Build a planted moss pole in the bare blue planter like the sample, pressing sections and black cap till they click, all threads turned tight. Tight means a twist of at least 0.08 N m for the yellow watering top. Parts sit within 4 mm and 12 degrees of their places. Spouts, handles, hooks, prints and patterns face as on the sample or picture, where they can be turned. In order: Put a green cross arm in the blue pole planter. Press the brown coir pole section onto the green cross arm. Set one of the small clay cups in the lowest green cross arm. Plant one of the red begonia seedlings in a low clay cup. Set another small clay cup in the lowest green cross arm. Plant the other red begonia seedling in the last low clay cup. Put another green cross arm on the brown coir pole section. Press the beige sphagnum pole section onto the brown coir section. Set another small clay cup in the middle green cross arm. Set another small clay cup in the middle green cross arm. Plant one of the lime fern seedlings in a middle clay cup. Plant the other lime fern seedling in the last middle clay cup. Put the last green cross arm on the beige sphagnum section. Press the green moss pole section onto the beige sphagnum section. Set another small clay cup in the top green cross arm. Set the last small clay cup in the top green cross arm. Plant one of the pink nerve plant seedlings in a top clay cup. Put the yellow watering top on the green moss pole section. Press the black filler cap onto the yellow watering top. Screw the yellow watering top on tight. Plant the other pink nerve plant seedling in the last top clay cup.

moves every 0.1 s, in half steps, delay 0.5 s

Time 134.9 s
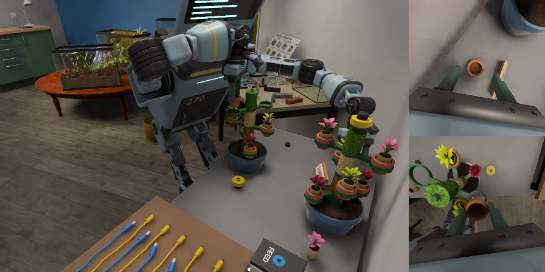C530 R527586465500600500458500409048e464539422 L640645444494594466401500517069e622581536

R500534500e502510496 L501538497
R500542500e501512494 L498548494
R500540500 L498550494500498500500
R500532500 L498540494
R500524500 L498530494500500500477
R500514500 L499514496
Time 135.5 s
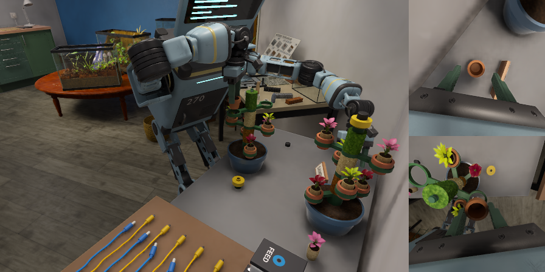C530 R527588465500600500458500409048e464540422 L640648444494594466401500517069e622583535

R500506500500500500515
L501500502
hold
hold
hold
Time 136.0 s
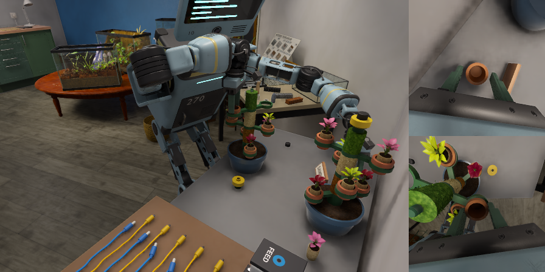C530 R527597465500600500458500409048e465544420 L640659442494594466401500516053e619589532

hold
R503478491 L498472501
R510458476 L496442501500504500500
R521462446496502491500e476492497 L486422505500518500500
R534482416492506481500e467502491 L473418514501530502500
R538500401490508478500e465516485 L464416518500534500500
R540512399488506479500e471524483 L456418521500536500500
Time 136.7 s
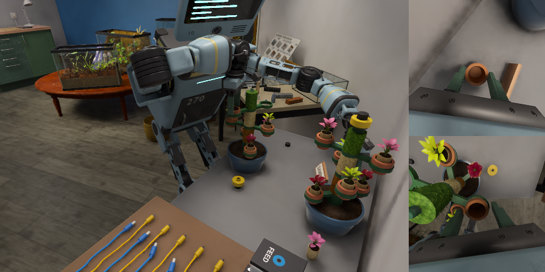C530 R527598465500600500458500409063e465544420 L640659442494594466401500516048e619589532

R541522401487506477500e476532483 L449424525501536502500
R541528404487506477500e477532484 L444428529501536502500
R539538405487508477500e480536485 L441434531501536502500
R538542408487508477500e483538485 L440434532500536500500
R536548412487506477500e486536487 L438436533500536500500
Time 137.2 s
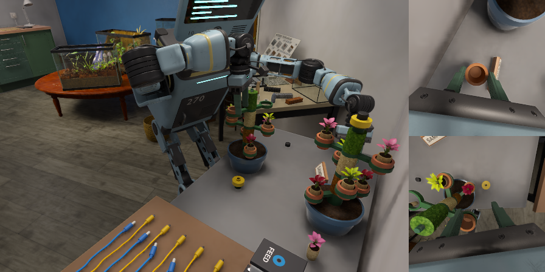C530 R534591449511599496455501411063e459544419 L635640445488594467406500534048e622580537

R536552415487506477500 L436438534501536502500
R534556416486506476500 L436442534501536502500
R535560417484506477500 L433442534501536502500
R534562423485506479500 L432444535501536502500e498474508
R533564424485506479500 L431444538500536500500e497470507
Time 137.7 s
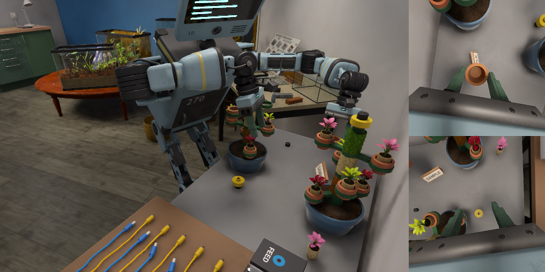C530 R544600423530594483450500414063e454553414 L620620452478594473423500563048e625572544

R529568426485508479500 L431446538500536500500
R529572429485508479500 L430448536501536502500
R531574432485506479500 L428450537501536502500
R529574436485506479500 L430452539501536502500
R525572441485506479500 L428454540500536500500
